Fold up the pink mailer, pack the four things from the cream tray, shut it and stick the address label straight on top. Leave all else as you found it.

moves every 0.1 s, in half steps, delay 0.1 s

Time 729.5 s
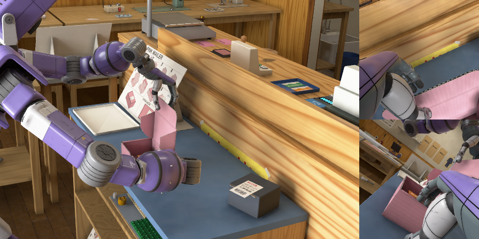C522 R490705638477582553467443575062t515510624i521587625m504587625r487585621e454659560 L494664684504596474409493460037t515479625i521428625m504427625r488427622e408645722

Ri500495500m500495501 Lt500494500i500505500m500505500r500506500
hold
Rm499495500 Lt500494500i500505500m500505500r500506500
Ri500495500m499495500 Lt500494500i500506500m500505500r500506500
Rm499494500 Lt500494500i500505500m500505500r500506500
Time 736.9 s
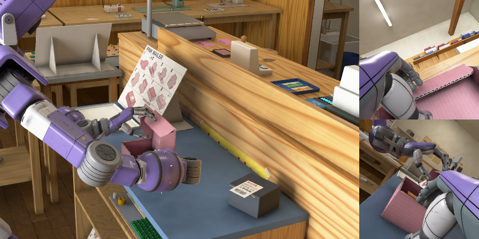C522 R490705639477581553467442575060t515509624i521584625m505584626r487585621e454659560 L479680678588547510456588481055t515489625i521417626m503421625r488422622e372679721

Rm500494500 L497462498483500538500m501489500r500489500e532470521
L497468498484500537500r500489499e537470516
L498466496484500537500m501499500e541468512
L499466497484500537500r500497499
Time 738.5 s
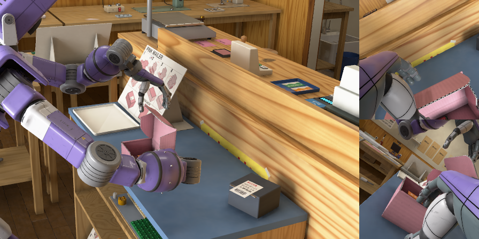C522 R490705639477582553467442575060t515509624i521585625m504585625r487585621e454659560 L486663675501598480409493460076t515499624i521408626m504408625r488407621e411649716

Ri501494500 L512570503495500516500e498496503
L505550503e494508503
Le497506501
Ri500495500m501494500
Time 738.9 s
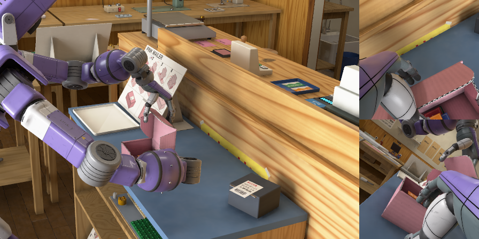C522 R490705639477582553467442574060t515509624i521584625m504584625r487585621e454659560 L488674676491597478410482461076t515499624i521408626m504408625r488407621e410648716

L501500498
L497502498
Rm500494500 L484502491498498503500
L471500483
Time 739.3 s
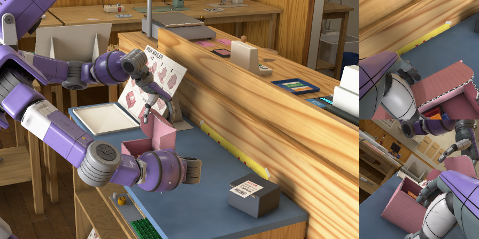C522 R490705639477582553467442575060t515509624i521584625m504584625r487585621e454659560 L487674675491597478410483461076t515499624i521408626m504408625r488407621e410649716

L462502478498500503500
L461508480499500502500
L460512482500500500500
L463514484502500497500
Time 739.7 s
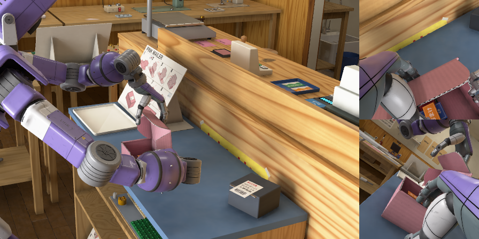C522 R490705639477582553467442575060t515509624i521584625m504584625r487585621e454659560 L480675671490597476410481460077t515499624i521407626m504407625r488407621e407652718

L478512490
L493506496
Lr500501501
Ri499495500 Lm499502501
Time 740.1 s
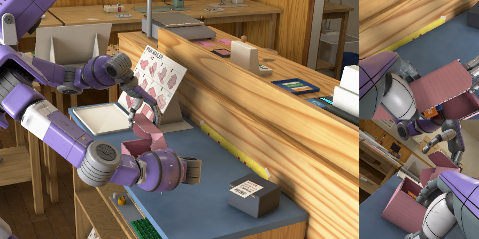C522 R490705639477582553467442575060t515509624i521584625m504584625r487585621e454659560 L476676669492597478410483460077t515499624i521407626m504406625r488406621e406654718

L498504499m499503501r499501501
L490512494501500498500i500501499
L480522491502500497500m500503500
L476526489503500495500r500501500
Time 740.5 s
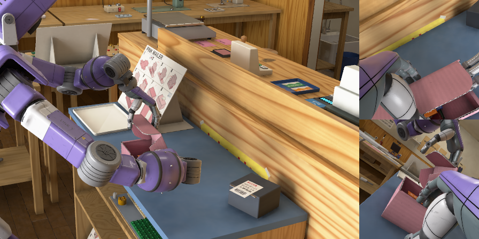C522 R490705639477582553467442575060t515509624i521584625m504584625r487585621e454659560 L474678668494597478410485460076t515499624i521408625m504407626r487407622e404655719

Rm500494500 L478524490502500497500i500499501
L485516494501500498500
hold
Ri500496500 Li500501500
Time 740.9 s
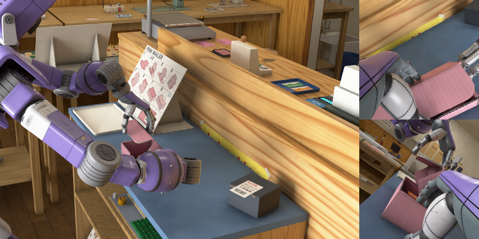C522 R490705639477582553467442575060t515509624i521584625m504584625r487585621e454659560 L471680667496598480409488460077t515499624i521407626m504408625r487407622e402658719

Lm500502500
L500508500500500500500
L491520495501500494500
Ri501495500 L484530491502500492500e482516508
L488524493501500494500
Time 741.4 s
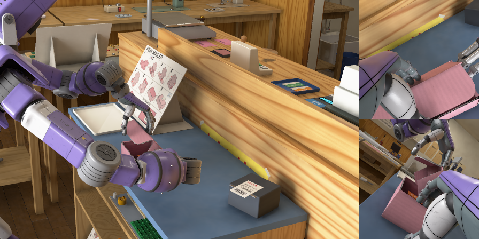C522 R490705639477582553467442574060t515509624i521584625m504585625r487585621e454659560 L469683667499598481409491460076t515499624i521408626m504408625r487407622e400660720

hold
hold
Lm500501501
Lt500497500i500502500r500502500
Ri500495500 L500506500500500500500t500491500i500508500m500501500r500508500
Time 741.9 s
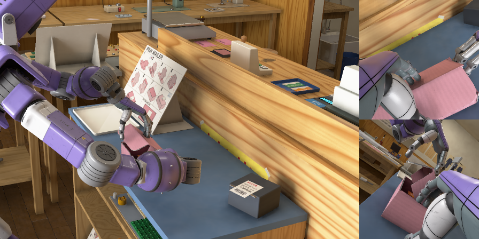C522 R490705639478582553467442575060t515509624i521584625m504584625r487585621e454659560 L468684666501598481409493460075t515498624i521408626m504408625r487408622e399660721

L500508500502500497500t500488500i500511500m500501500r500511500
L502510501505500491500t500489500i500511500m500500499r500499500
Ri499495500 L503510502506500485500t500490500i500497500m500499500
L504510500508500482500t500499500i500499500m500501500r500499499
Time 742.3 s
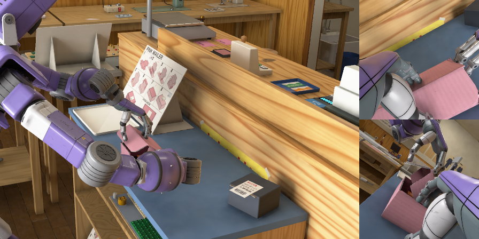C522 R490705639477582553467442574060t515509624i521584625m504585625r487585621e454659560 L469686666507598484408500460059t515486625i521417626m504408625r487410622e398661721

L504510500510500478500t500497499i500503499m500503500r500500499
L505510503510498478500
L503510502510500478500t500496500i500506500m500504500r500501500
L503510502509500477500t500495500i500505500m500503500
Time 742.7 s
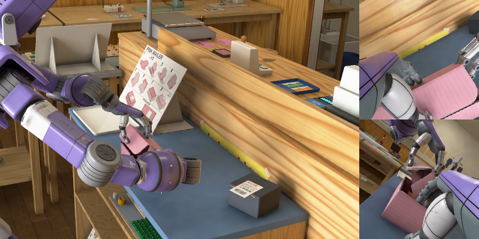C522 R490705639477582553467442575060t515509624i521584625m504585625r487585621e454659560 L470687667522597491410517460055t515484624i521419625m504411625r487411621e395664722

Ri500495501 L503510502509500477500t500495500m500503500
L505510503510500478500t500494500i500504500m500503500r500502500e486508504
L506510501510500478500i500504500e487508502
L506510501511500476500t500495499i500504500m500503500e486510501
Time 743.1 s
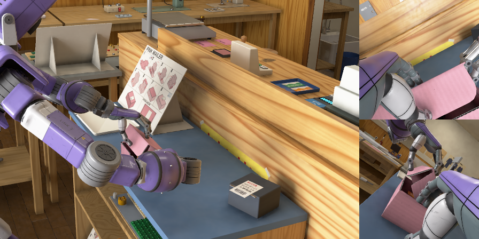C522 R490705638478582553467442575060t515509624i521585626m504585625r487585621e454659560 L471688667538593498414534462048t515481624i521422625m504415625r487413621e392666722

L503512502510500478500t501494499i500504500m500503500r500501500
Ri500495500 L502516501510500478500r500501500
Rm500493500 L498522499510500478500i499504500m500502500
Ri501495499 L495524497509500480500t500496500r500501500
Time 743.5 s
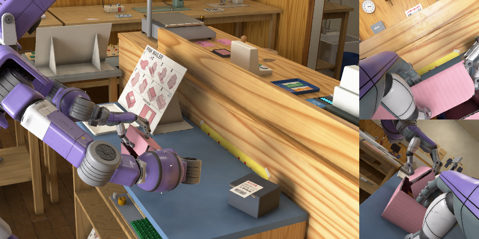C522 R490705638477582553467442575060t515509624i521585626m504585625r487585621e454659560 L471690667552585504421550465043t515478624i521424625m504418625r487414621e388669722

L494524499508500482500t500496500i500505500m500502500r500501500
L496522500507498483500
Ri500495500 L498518499507500488500r500501500
Rm500493499 L500514500504500493500
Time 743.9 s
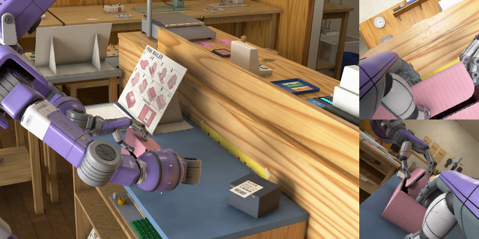C522 R490705639478581553467442574060t515509624i521584625m504584626r487585621e454659560 L470693667562578508427561468041t515477624i521423626m504420625r487415621e385673721

L502510501
hold
hold
R506504485t500504500i500497500m500497499r500497500 L502510501
R513492473t500510500i500499500m500499500r500491500 L500514500
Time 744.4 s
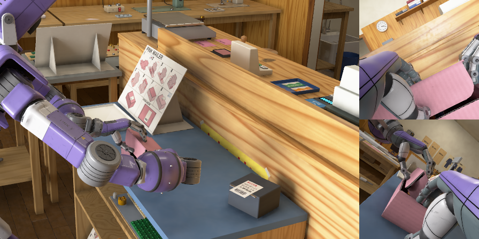C522 R490705638478581554467442574060t515510624i521584625m504585625r487585621e454659560 L470693667563577509428562468041t515477624i521423626m504420625r487415621e384673721

R519480463496498500500t500512500i500499500m500499499r500488500 L498516499e500500500
R520470461t500511500m500500499r500488500 L497516501i499507499r500501500
R517466462t500510500r500493500 L496512502
R514470467t501506499i500493500m500498500r500506500 L496512500t500496500i499507499m500502500
